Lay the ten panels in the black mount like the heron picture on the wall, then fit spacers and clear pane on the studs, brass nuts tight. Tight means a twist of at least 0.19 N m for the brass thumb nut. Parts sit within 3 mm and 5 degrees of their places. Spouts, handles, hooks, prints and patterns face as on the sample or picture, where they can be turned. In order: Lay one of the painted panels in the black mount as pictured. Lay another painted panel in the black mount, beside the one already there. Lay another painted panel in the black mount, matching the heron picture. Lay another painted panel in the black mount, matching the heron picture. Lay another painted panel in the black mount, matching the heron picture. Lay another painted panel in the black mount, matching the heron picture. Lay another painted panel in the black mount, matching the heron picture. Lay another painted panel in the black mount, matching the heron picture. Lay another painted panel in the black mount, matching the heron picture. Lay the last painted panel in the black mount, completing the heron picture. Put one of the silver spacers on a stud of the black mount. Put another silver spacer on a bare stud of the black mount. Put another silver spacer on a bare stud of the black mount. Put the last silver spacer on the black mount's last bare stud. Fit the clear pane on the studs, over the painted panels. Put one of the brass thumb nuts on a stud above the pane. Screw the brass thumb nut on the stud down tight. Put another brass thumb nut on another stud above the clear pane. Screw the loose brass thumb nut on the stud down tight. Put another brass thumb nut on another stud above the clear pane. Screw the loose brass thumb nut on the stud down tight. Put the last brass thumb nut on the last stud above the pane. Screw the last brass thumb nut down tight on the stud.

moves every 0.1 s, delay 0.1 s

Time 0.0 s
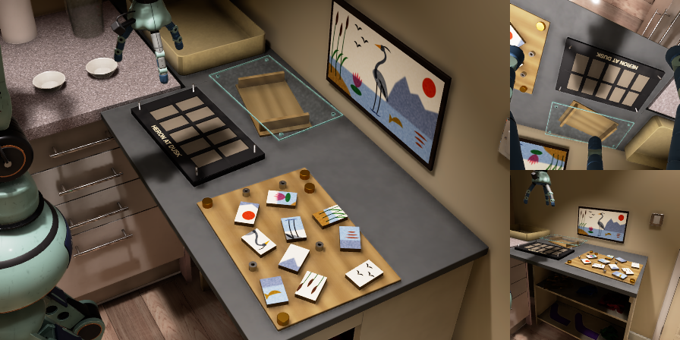C540 R442711595501600500464500593142t500418647i571541647m429541647e367644551

hold
B501498500
B504493500
B508485500
B512478500
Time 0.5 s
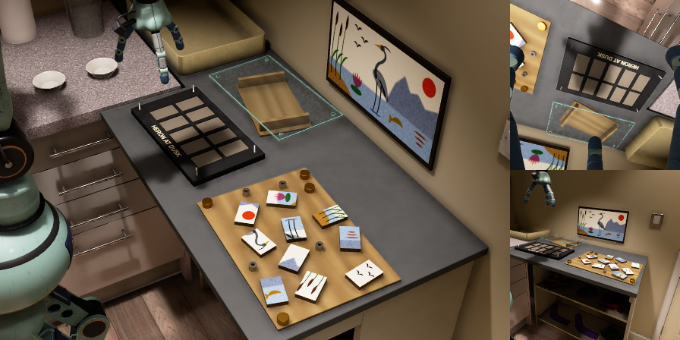C540 R444711593501600500464500593142t500418647i571541647m429541647e370644549

B515473500
B517469500
B518467500
B518467500
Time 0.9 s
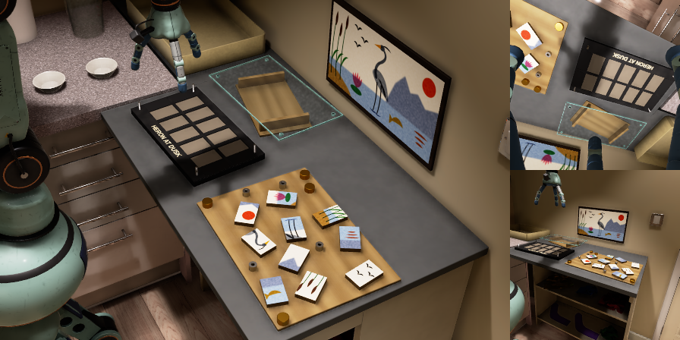C540 R456711583501600500464500593142t500418647i571541647m429541647e381644539

B518468500
B516472500
B513477500
B510482500
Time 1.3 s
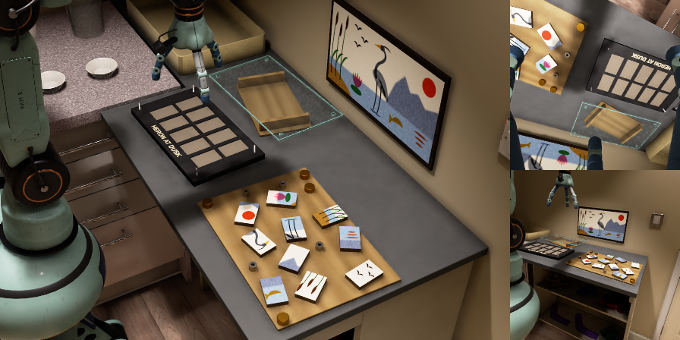C540 R467711574501600500464500593142t500418647i571541647m429541647e390644532

B506489500
hold
hold
hold
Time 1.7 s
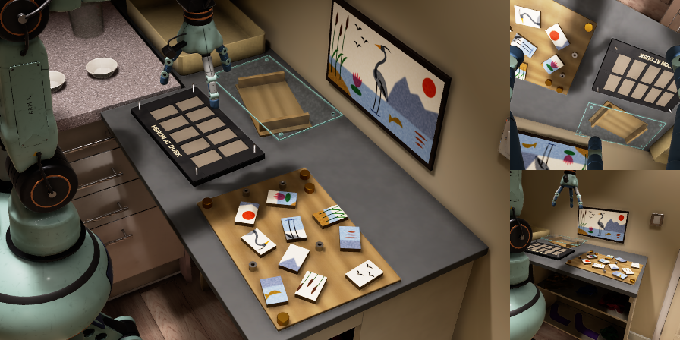C540 R470711571501600500464500593142t500418647i571541647m429541647e395644528

hold
hold
hold
hold
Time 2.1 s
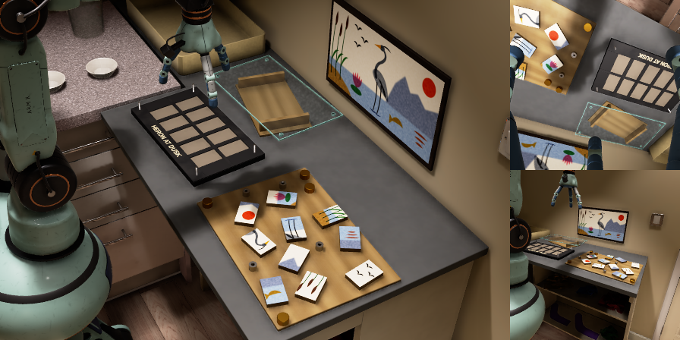C540 R470711572501600500464500593142t500418647i571541647m429541647e395644528

hold
hold
R505505497500498500500t500507500i494497500m506497500
R510512494500495500500t500512500i490494500m510494500
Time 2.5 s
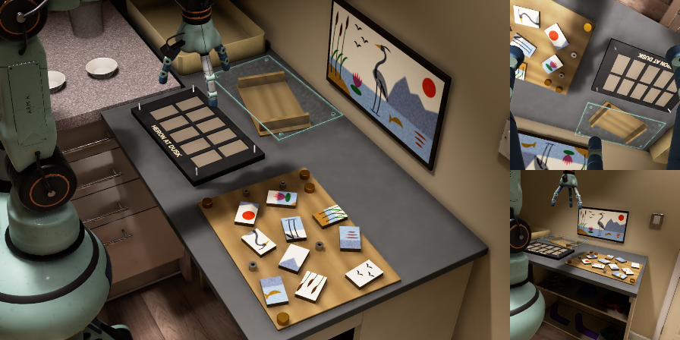C540 R470712571501600500462500593142t500420647i569540647m431540647e395644528

R519523490500491500500t500511500i490494500m510494500
R528532485500487500500t500509499i491495499m509495499
R534538482500484500500t500506500i491495500m509495500
R536540480500483500500t500505500i490495500m510495500
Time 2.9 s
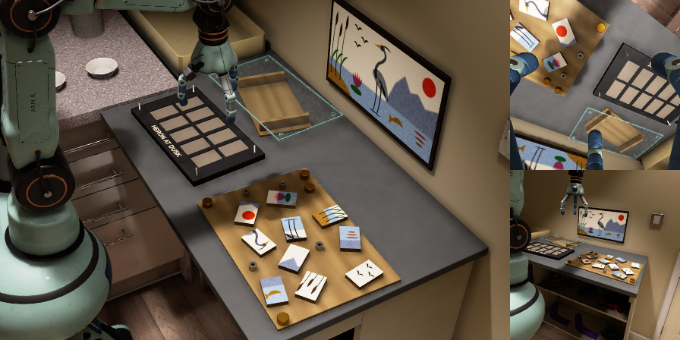C540 R480722566500600500449500586118t500433647i558533647m442533647e400645531

R536541480500483500500t500505500i490494500m510494500
R536542481500482499500t500507500i490494500m510494500
R536542481500482499500t500508500i490494500m510494500
R536541480500483499500t500508500i490494500m510494500
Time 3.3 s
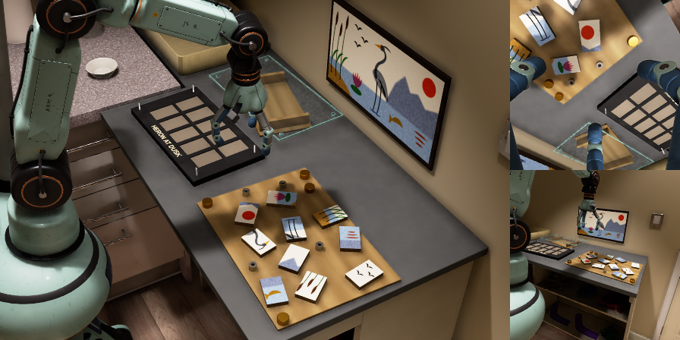C540 R497743557499600501426499567092t500441647i544526647m456526647e420649536

R537542480500483499500t500508500i490494500m510494500
R536542481500483499500t500508500i495497500m505497500
R535543481500483499500t500509500i496497500m504497500
R532544483500484499500t500511500i496498500m504498500
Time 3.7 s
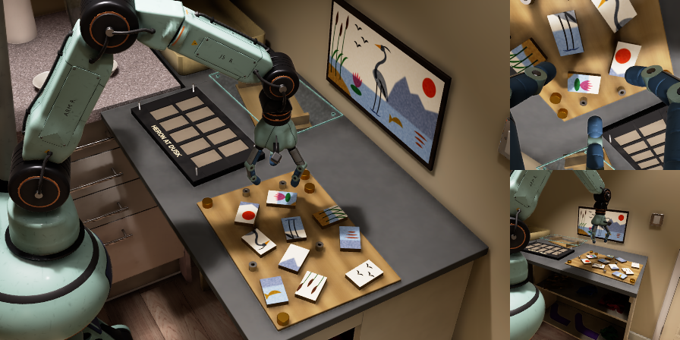C540 R511759549499600501413499548073t500450647i536521647m464521647e434655537

R523547488500489499500t500501500i498499500m502499500
R514546493500494499500t500508499i487493497m513493497
R506535497499497498500t500505500i499499500m501499500
R501522499
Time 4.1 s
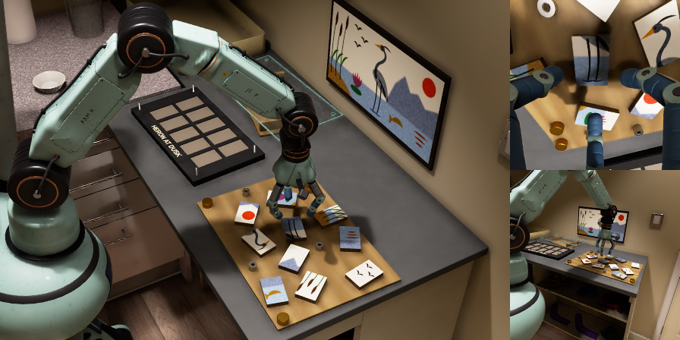C540 R520780544499600500406499535054t500460646i528516646m472516646e450667537

R500510501500500499500t500502500
hold
R500500500i501501500m499501500
hold
R500501500
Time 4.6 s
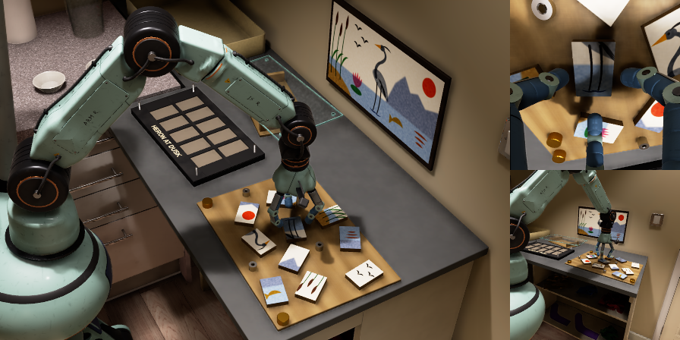C540 R520782544500600500406500535060t500462646i533519647m467519647e451668537

R500506501
R501513502
R501516502
R500515501
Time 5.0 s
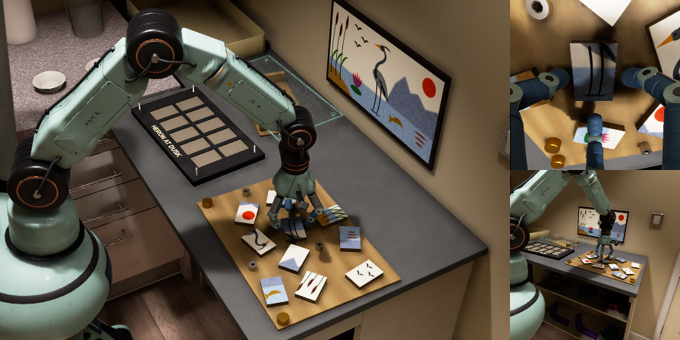C540 R521787545500600500406500535060t500462646i533519647m467519647e454670538

R499508500
R500503500
hold
hold
Rt500506500i494497500m506497500
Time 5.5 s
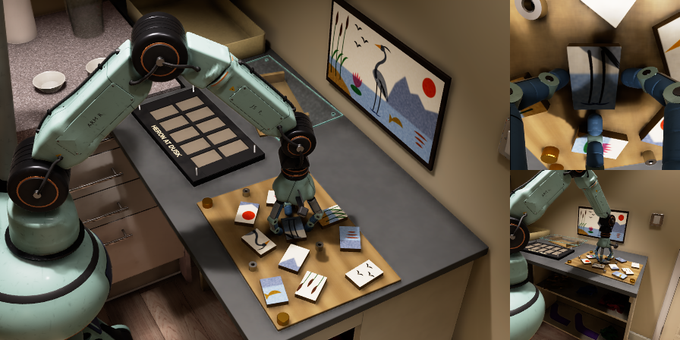C540 R520789545500600500406500535060t500462646i533519647m467519647e455671538

Rt500512500i489494500m511494500
Rt500512500i489494500m511494500
Rt500500499i498498499m501499499
Rt500502498i494494497m502499498
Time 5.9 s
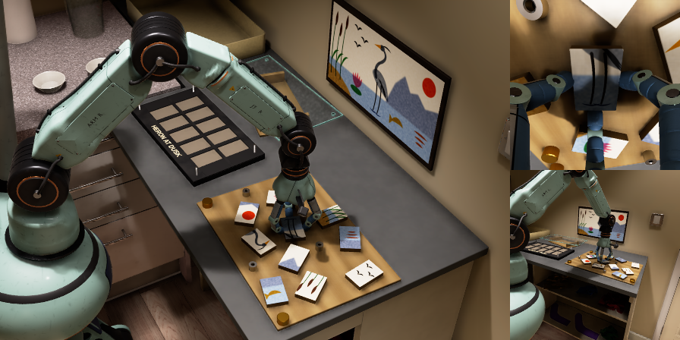C540 R521789545500600500406500535047t500468648i528518648m475515647e454671538

Rt500505497i492492495m504498497
Ri494493497m505497498
Rt500509498i493492497m506497498
hold
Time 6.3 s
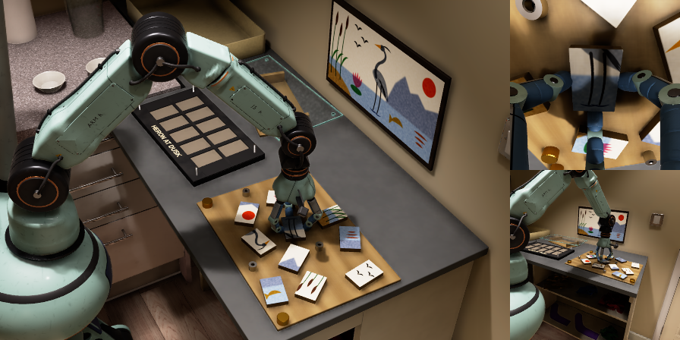C540 R520789545500600500406500535047t500467646i527517646m476514645e455671538

hold
R500492500t500508498m504497499
R499482501500501500500
R494471506500509500500
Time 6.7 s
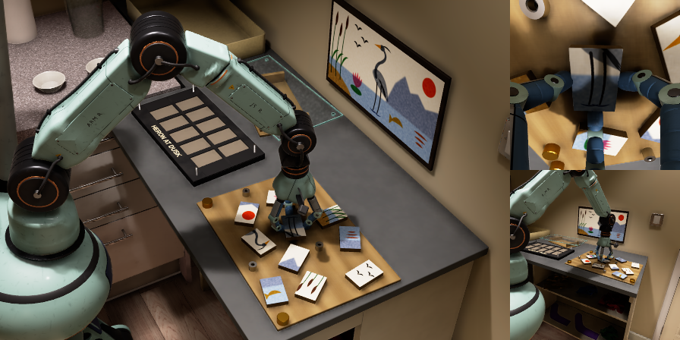C540 R520787545500600500406500535046t500467647i528517646m476514646e454670538

R489466513500520500500
R483476521499530500500
R478492526499538500500i493491497
R476499528499541500500
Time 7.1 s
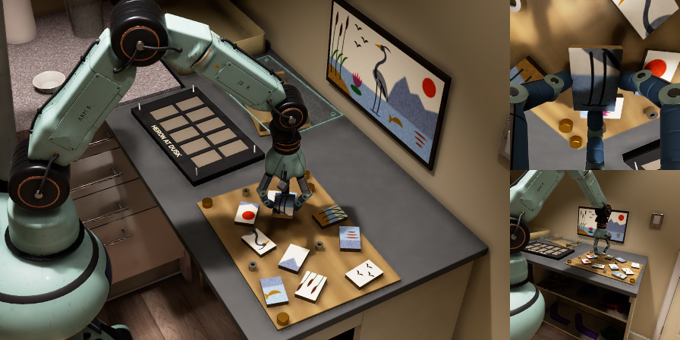C540 R513776554501600499429501571046t500467647i528517646m476514646e444662540

R476500528499542500500
R476500528499542500500
R476500528499542501500
R476500528499542501500
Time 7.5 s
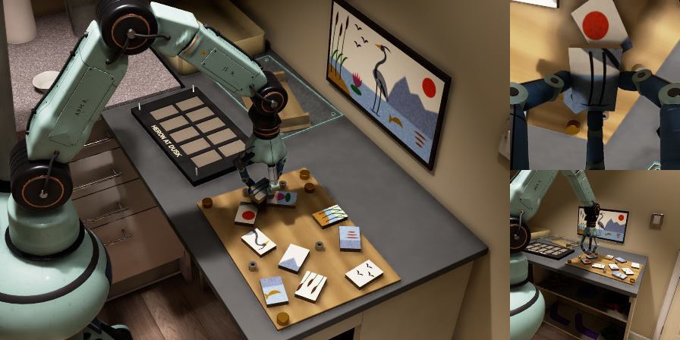C540 R503776566500600497485502599046t500467647i528517646m476514646e439660545

R476501528499542500500
R477500528500542500500
R476499528500542500500
R476500528499542501500
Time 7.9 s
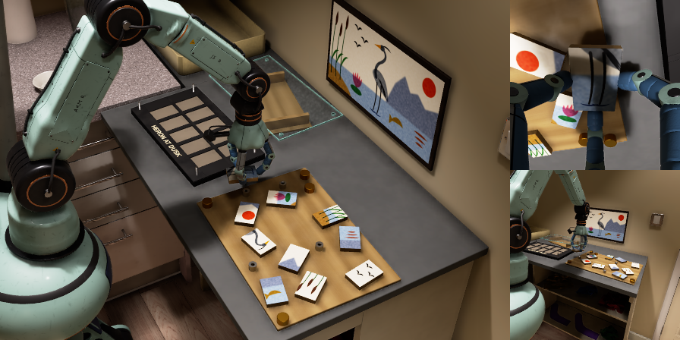C540 R492776578499600497546503589046t500467647i528517646m476514646e434658549

R476500528499543501500
R477500528500543501500
R476500527500542501500i494491498m503497499
R476500527500542501500
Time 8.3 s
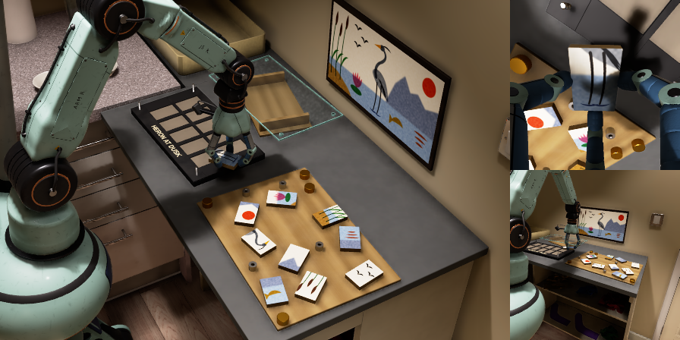C540 R483776589496600498586504551046t500467647i528517646m476514646e432658552

R476500528500542501500
R477500527501541501500
R476500527501542501500
R476500528500543501500
